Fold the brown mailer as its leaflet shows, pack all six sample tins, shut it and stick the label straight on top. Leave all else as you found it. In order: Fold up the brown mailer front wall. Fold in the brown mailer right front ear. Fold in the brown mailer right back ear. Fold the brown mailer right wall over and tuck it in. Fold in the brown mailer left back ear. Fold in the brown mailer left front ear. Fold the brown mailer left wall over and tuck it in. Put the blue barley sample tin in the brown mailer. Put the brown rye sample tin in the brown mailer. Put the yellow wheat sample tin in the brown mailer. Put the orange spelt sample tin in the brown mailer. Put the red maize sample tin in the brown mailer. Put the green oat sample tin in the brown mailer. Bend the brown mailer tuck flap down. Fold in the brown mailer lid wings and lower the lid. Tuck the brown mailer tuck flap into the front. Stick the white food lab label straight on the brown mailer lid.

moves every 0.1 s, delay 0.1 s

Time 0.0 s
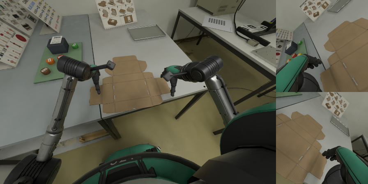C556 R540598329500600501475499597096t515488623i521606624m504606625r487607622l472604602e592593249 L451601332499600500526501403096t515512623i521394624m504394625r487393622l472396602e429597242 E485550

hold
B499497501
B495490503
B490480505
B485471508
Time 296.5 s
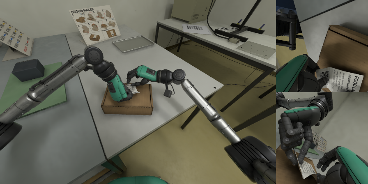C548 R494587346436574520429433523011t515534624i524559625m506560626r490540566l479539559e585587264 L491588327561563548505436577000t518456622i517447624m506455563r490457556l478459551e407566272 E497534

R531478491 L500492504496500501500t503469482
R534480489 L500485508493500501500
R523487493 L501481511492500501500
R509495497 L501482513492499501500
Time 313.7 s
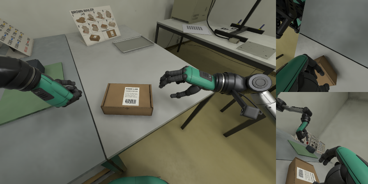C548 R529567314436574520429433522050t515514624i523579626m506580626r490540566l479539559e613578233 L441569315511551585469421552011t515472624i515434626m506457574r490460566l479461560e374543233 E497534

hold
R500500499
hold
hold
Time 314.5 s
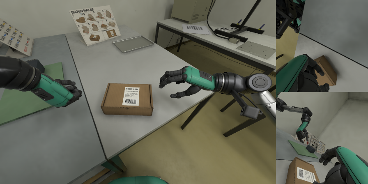C548 R529567314436574520429433522050t515514624i523579626m506580626r490540566l479539559e613577233 L441569315511551585469421552011t515472624i515434626m506457574r490460566l479461560e374543233 E497534

done
